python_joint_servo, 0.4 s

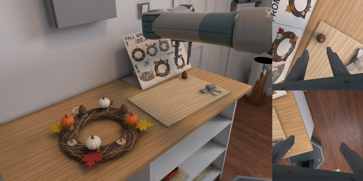R joints 99 55 -81 118 -78 102 -95, 512 -290 280, -1 0 -100, -34 -94 0, 128. L joints 86 15 -90 86 86 -89 19, 639 15 118, 0 1 -100, -78 -63 0, 50. Torso joints 685. Base. Camera -156 850 576, 73 -48 -49, -57 -82 -5
right.servo_j([1.721, 0.958, -1.415, 2.059, -1.360, 1.778, -1.665])
right.gripper.move(0.128)
left.servo_j([1.502, 0.266, -1.578, 1.493, 1.501, -1.545, 0.340])
left.gripper.move(0.050)
torso.move(0.685)
base.move(0.000, 0.000, 0.000)

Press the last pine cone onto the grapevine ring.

right.servo_j([1.721, 0.957, -1.414, 2.059, -1.359, 1.778, -1.664])
left.servo_j([1.449, 0.204, -1.596, 1.435, 1.450, -1.503, 0.348])
